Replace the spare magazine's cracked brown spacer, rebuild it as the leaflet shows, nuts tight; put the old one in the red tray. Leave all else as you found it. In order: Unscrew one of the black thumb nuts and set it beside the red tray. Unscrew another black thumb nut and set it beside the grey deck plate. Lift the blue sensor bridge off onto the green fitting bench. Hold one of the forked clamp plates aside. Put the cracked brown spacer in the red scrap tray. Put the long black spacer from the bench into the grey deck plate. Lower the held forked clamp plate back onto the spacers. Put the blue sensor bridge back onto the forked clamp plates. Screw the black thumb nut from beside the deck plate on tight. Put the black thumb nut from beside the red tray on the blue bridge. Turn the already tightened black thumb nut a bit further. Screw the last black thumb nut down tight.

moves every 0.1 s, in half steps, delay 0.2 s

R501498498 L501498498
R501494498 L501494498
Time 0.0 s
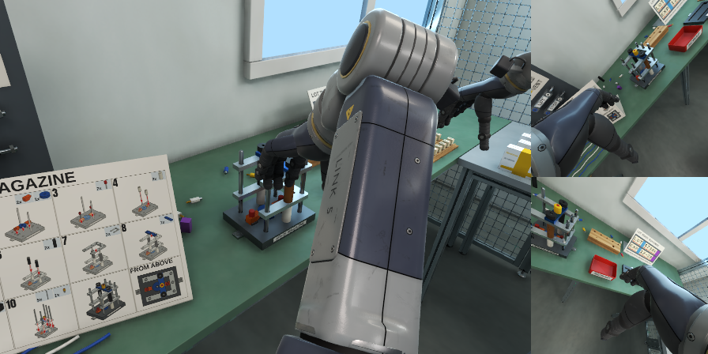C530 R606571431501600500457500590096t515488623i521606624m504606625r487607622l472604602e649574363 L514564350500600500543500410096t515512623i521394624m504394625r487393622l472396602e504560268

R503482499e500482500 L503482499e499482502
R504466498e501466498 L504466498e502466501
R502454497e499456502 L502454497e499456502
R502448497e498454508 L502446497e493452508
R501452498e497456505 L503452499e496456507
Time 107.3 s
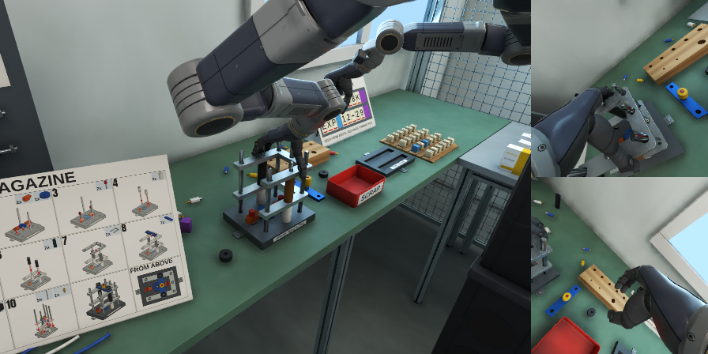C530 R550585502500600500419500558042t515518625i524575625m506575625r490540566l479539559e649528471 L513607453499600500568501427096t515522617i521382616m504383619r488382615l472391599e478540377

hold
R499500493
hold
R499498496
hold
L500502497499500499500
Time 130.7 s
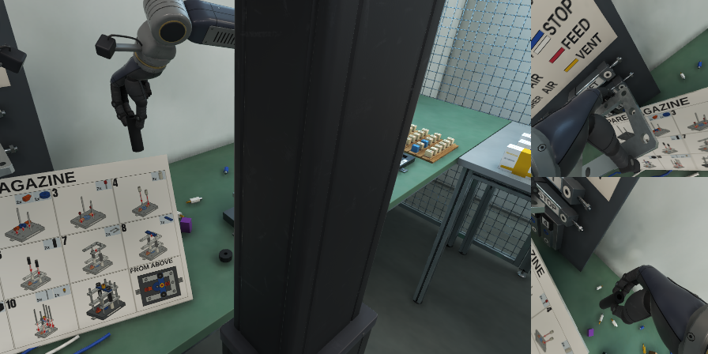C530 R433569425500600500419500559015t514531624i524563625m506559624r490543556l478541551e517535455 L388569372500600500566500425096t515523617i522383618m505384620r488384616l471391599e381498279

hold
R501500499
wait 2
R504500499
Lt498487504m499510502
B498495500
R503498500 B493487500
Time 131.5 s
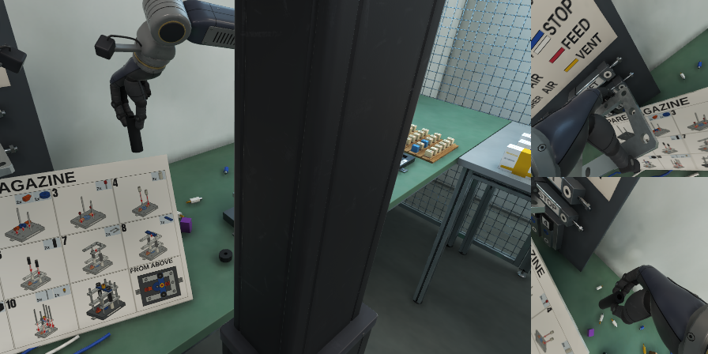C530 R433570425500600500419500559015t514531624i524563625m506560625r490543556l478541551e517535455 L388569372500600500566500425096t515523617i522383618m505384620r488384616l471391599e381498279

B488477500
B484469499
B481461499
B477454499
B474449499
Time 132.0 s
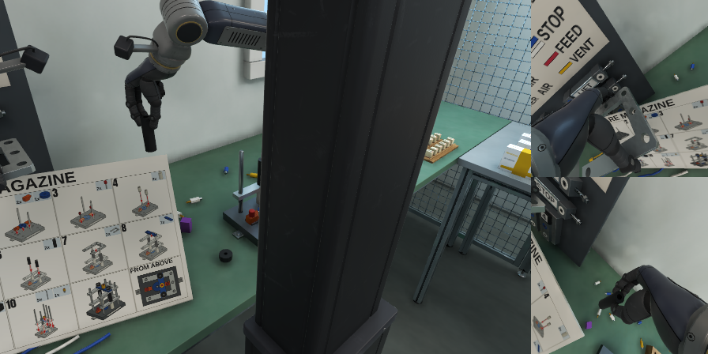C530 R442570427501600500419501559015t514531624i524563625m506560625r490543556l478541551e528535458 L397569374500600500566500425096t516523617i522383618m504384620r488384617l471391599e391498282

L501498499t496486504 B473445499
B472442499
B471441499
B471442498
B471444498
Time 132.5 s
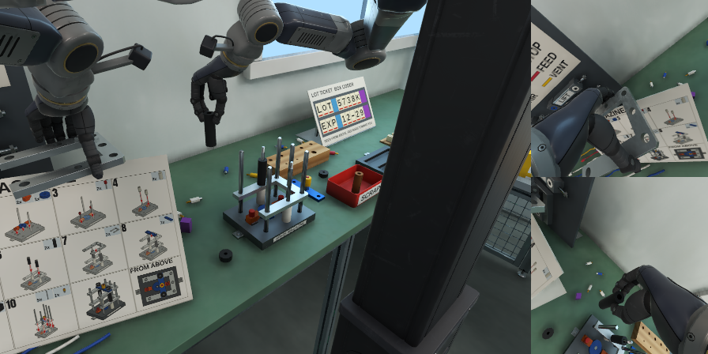C530 R474570437501600500419500559015t514531624i524563625m506559625r490543556l478541551e558535467 L429569384500600500566500425096t517523617i522383618m504384620r488384616l471391599e421498291

B473447499
B476451499
Lt495486504r501506502 B479458499
B482465500
B486473500
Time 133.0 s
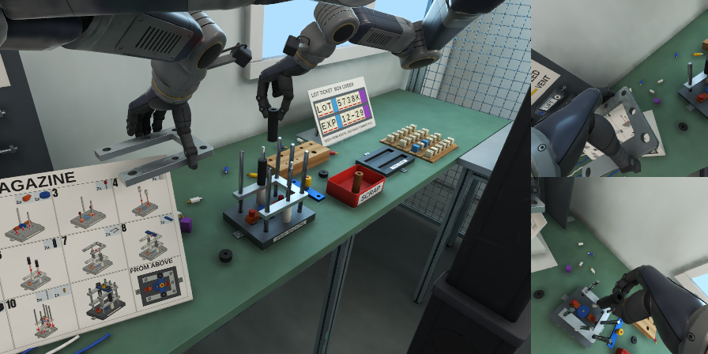C530 R508570446500600500420500560015t514531624i524563625m506559625r490543556l478541551e592535476 L462569394500600500565500424096t517523617i522383618m504384620r488384616l471391599e454498301

B491481500
B496491499
hold
hold
hold
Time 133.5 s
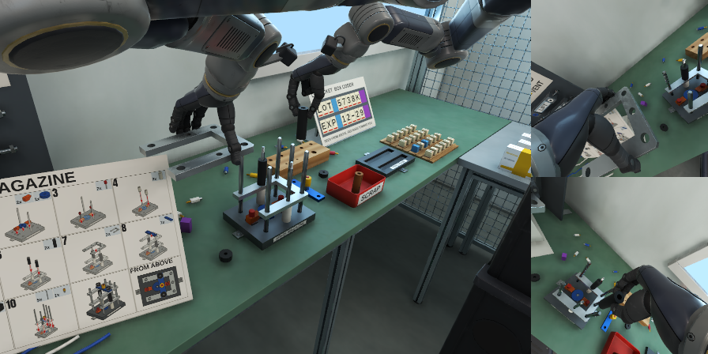C530 R523570450500600500420500560015t514531624i524563625m506559625r490543556l478541551e606535480 L477569398500600500565500424096t516523617i522383618m504384620r489384616l471391599e468498305

hold
hold
hold
hold
Lt494486504m500510502
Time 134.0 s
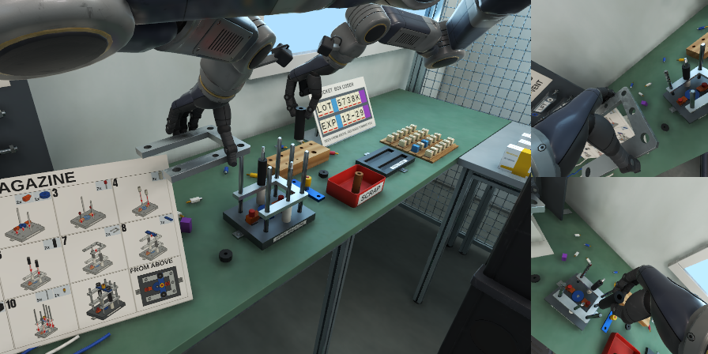C530 R521570450501600500420500560015t514531624i524563625m506559625r490543556l478541551e606535480 L475569398500600500565500424096t516523617i522383618m504384620r489384616l471391599e468498305

hold
hold
R500504492
R496510479
R489520466500498500500
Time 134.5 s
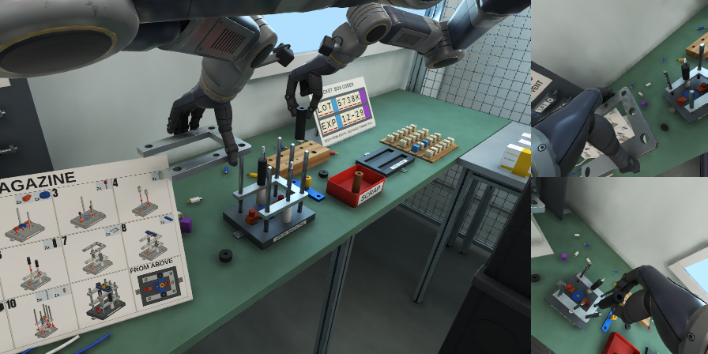C530 R522570450501600500420500560015t514531624i524563625m506559625r490543556l478541551e606535480 L476569398500600500565500424096t515523617i522383618m505384620r489384616l471391599e468498305

R484530457500496500500
R486534463
R495532480 Lt496487504r500506502
R502522493
R504508499
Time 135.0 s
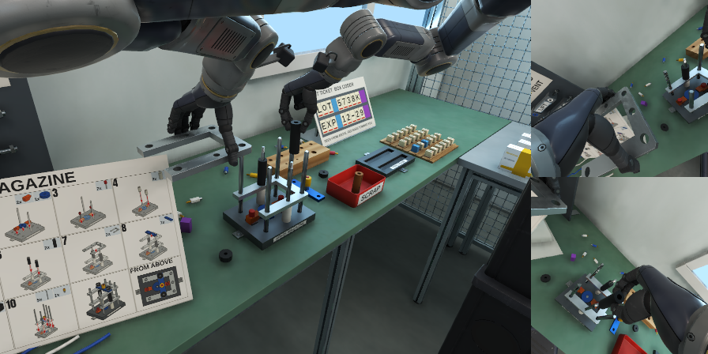C530 R518576442501600500419501558015t514531624i524563625m506559625r490543556l478541551e600539476 L476569398500600500565500424096t515523617i522383618m505384620r489384616l471391599e468498305

hold
R503498500
Lt497486504
R503502500
R503504500e500494506
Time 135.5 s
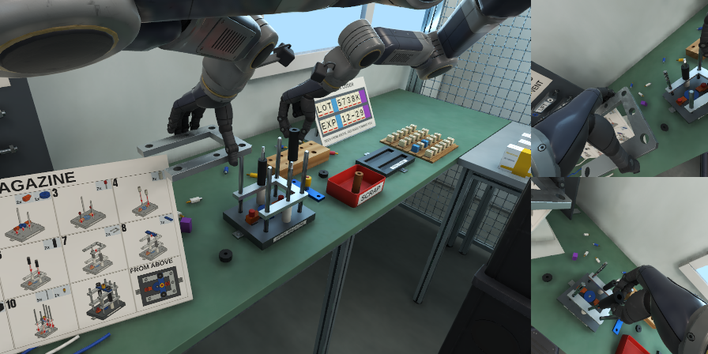C530 R518579441500600500419500558015t514531624i524563625m506559625r490543556l478541551e600540475 L476569398500600500565500424096t515523617i522383618m505384620r489384616l471391599e468498305

R503506500
R503508500
R503510500t503511498m500495498
R503508500
R503508500
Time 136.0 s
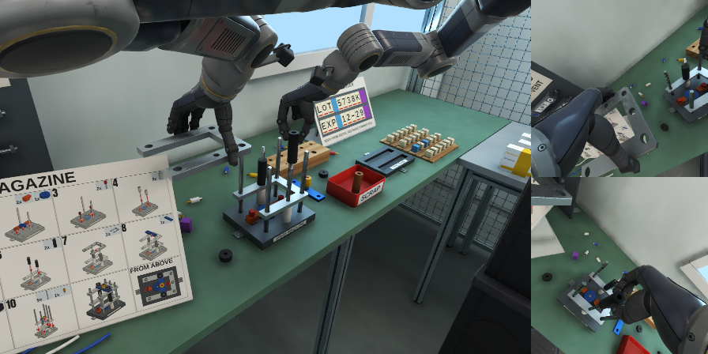C530 R518581441501600500419500558015t514531624i524563625m506559625r490543556l478541551e600539475 L476569398500600500565500424096t515523617i522383618m505384620r489384616l471391599e468498305

R503508500 Lt498487504i499524507
R504508499t502510497m500497498
R504508499t501508498i498493498m500498499
Rt501507498i499494498
R503500500
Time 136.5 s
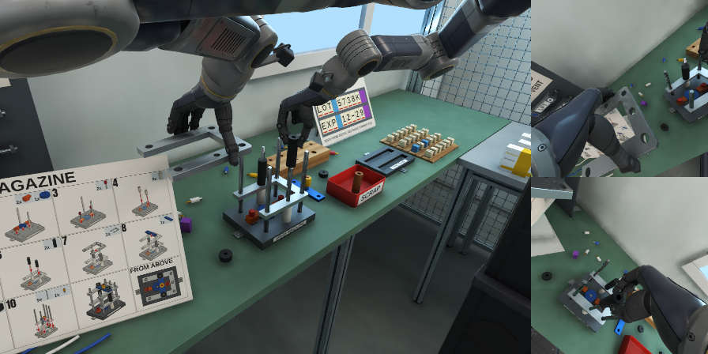C530 R518584441501600500419500558015t516531625i524563625m506559624r490543556l478541551e601540475 L476569398500600500565500424096t516523617i522383618m505384620r488384616l471391599e468498305

Rt501509497i499494498
Rt501510497
Rt501511497i499493498m500497499
R503510500t501512497
R504526499i499492498m500496498
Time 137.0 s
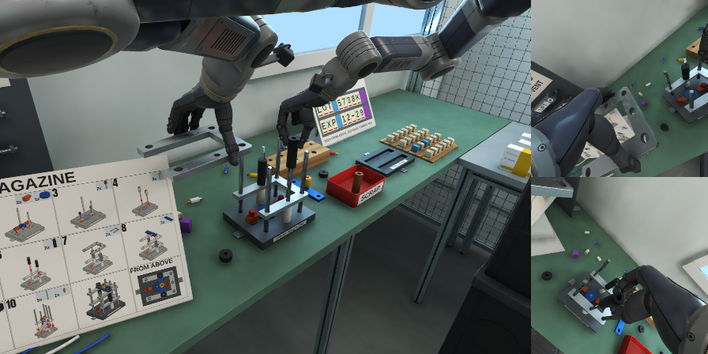C530 R518584441500600500419500558015t515531624i524563625m506559624r490543556l478541551e601540475 L476569398500600500565500424096t516523617i522383618m505384620r488384616l471391599e468498305

R504540499 Lt496486504
R504548499
R504552499e507506493
R504556499e504506493
R504556499e506510492
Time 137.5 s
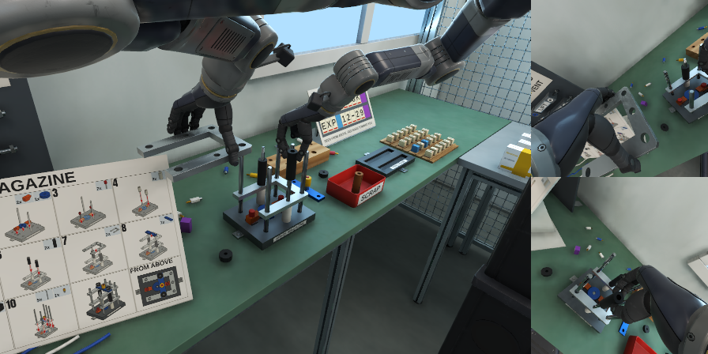C530 R518594441501600500419500558015t515531624i524562626m507559624r490543556l478541551e603543473 L476569398500600500565500424096t516523617i522383618m504384620r488384616l471391599e468498305

R504552499e504512490
R503542497t503513496i498491497
R503528497t503514496m499495498 Lt495486504i500523507
R503514497t501507498i499496499m500497499
R503504497500498500500t500499500i501500500m501500500
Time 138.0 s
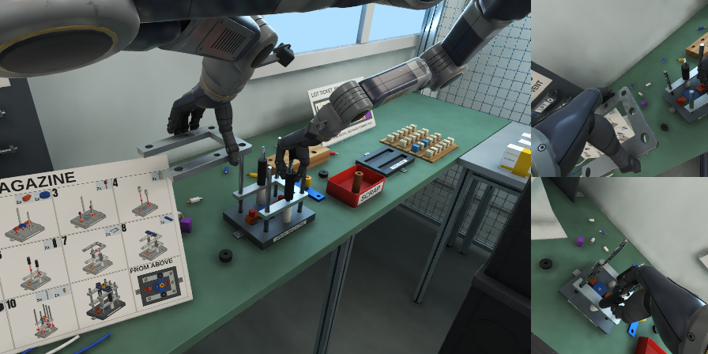C530 R518608441501600500419500558014t514531624i524562626m507559624r490543556l478541551e604545471 L476569398500600500565500424096t516523617i522383618m504384620r488384616l471391599e468498305

Rt500498500i500502500m501502500
R503500497500500500500t500497500i500503500m500503500
R503500497500502500500t500496500i500504500m500504500
Rt501492500i500508500m500509500r500498502l500499501
Rt501492500i500508500m499512500r500499503l500499503
